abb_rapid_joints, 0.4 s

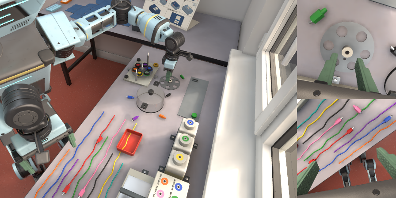R joints 145 10 -88 87 -72 96 -102, 499 9 199, 0 0 -100, 0 -100 0, 110. L joints 89 103 -63 93 98 -79 19, 354 661 41, 0 0 -100, 48 -88 0, 34. Torso joints 254. Base. Camera 858 3 732, -48 49 -73, 67 74 6
T_ROB_R: MoveAbsJ [144.5,10.4,-88.0,86.8,-72.3,96.1,-102.3], vmax, fine, tool0;
T_ROB_R: g_MoveTo 110.0;
T_ROB_L: MoveAbsJ [88.7,103.1,-63.3,92.6,97.5,-79.4,19.1], vmax, fine, tool0;
T_ROB_L: g_MoveTo 34.5;
Set_torso [253.8];
Set_base [0.0,0.0,0.0];

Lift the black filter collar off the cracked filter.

T_ROB_L: MoveAbsJ [92.5,117.2,-65.6,109.0,102.0,-79.3,50.8], vmax, fine, tool0;
Set_base [-0.1,0.1,0.0];
